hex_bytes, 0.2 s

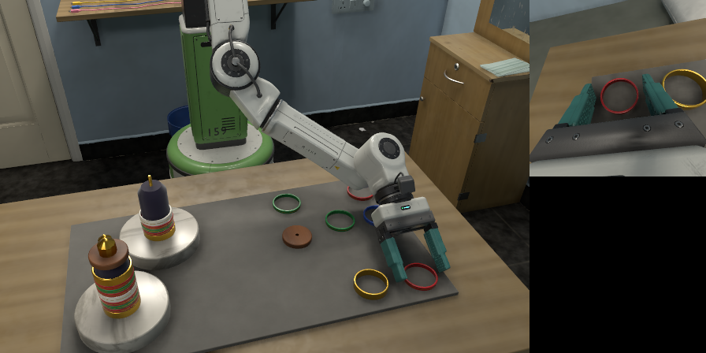R 270 639 606, 24 51 -82, -96 0 -28, 73. Base. Camera 669, 0 58 81, 100 1 0

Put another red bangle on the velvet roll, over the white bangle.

7F57FD803800800800382800800800
